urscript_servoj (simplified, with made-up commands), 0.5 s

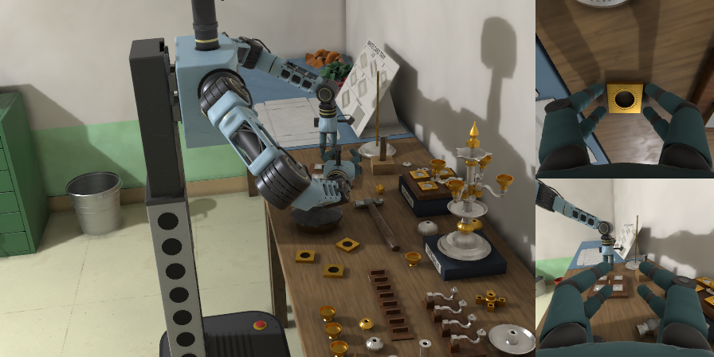R joints 41 64 -87 113 27 30 111, 401 -53 185, 34 94 0, 94 -34 0, 36, tips 19 -26 131, 19 26 131, -19 26 131, -19 -25 131. L joints 55 64 -82 89 74 -66 102, 450 366 19, 0 0 -100, -27 -96 0, 53, tips 18 34 131, 19 -35 131, -19 -35 131, -19 35 131. Torso joints 724. Base. Camera 9 -1685 967, 9 89 -45, 99 -14 -6
right: servoj([0.7195, 1.1170, -1.5215, 1.9681, 0.4726, 0.5223, 1.9390])
right: rq_move(173)
right: set_thumb([0.019, -0.026, 0.131])
right: set_index([0.019, 0.026, 0.131])
right: set_middle([-0.019, 0.026, 0.131])
right: set_ring([-0.019, -0.025, 0.131])
left: servoj([0.9575, 1.1100, -1.4347, 1.5529, 1.2922, -1.1553, 1.7828])
left: rq_move(134)
left: set_thumb([0.018, 0.034, 0.131])
left: set_index([0.019, -0.035, 0.131])
left: set_middle([-0.019, -0.035, 0.131])
left: set_ring([-0.019, 0.035, 0.131])
set_torso([0.724])
set_base([0.000, 0.000, 0.0000])

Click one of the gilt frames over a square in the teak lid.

right: set_ring([-0.019, -0.026, 0.131])
left: rq_move(170)
left: set_thumb([0.018, 0.027, 0.131])
left: set_index([0.019, -0.028, 0.131])
left: set_middle([-0.019, -0.027, 0.131])
left: set_ring([-0.019, 0.027, 0.131])
set_base([0.000, 0.000, -0.0001])
